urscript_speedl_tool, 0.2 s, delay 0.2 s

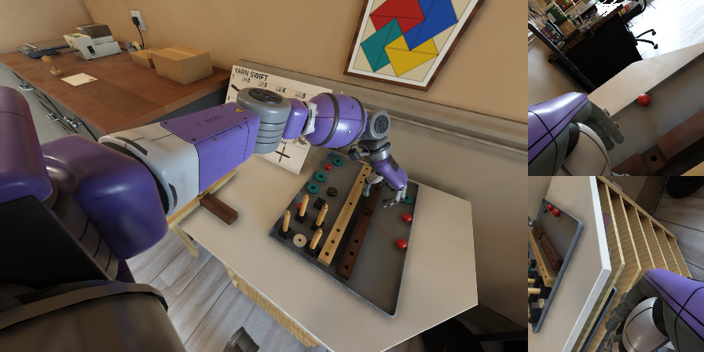R 79 492 -76, -52 15 84, 69 66 31, 5, tips 15 37 124, 21 56 125, 4 56 125, -13 57 121. L 331 443 329, -1 100 0, -81 0 58, 38, tips 14 -20 124, 24 -73 125, 6 -73 125, -10 -40 66. Base. Head 45 47. Camera 509, 0 73 68, 100 0 0

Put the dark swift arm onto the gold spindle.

speedl(in_tool([0.000, 0.000, 0.000, 0.00, 0.00, 0.00]), a=5) # right
rq_move(243) # right
set_thumb([0.000, 0.000, 0.000]) # right
set_index([0.000, 0.000, 0.000]) # right
set_middle([0.000, 0.000, 0.000]) # right
set_ring([0.000, 0.000, 0.000]) # right
speedl(in_tool([0.000, 0.000, 0.059, 0.00, 0.00, 0.00]), a=5) # left
rq_move(153) # left
set_thumb([0.000, 0.000, 0.000]) # left
set_index([0.000, 0.000, 0.000]) # left
set_middle([0.000, 0.000, 0.000]) # left
set_ring([0.000, 0.000, 0.000]) # left
set_base([0.000, 0.000, 0.00])
set_head([0.00, 0.00])
